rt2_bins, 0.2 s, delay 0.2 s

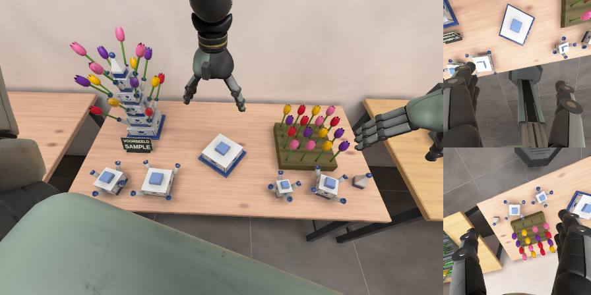R 491 -271 465, 0 0 -100, 0 100 0, 126, tips 0 -75 145, 23 74 147, 0 74 147, -23 74 147. L 498 172 468, 0 0 -100, 0 -100 0, 126, tips 0 76 145, 23 -74 147, 0 -74 147, -23 -74 147. Base. Head 19 55. Camera 124 23 828, 53 19 -83, 33 -95 0

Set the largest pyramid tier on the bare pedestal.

0 128 128 128 128 128 128 0 128 128 128 128 128 128 128 128 128 128 128 128 121 141 111 128 128 132 18 128 123 128 128 133 128 128 133 128 128 133 128 128 128 128 128 128
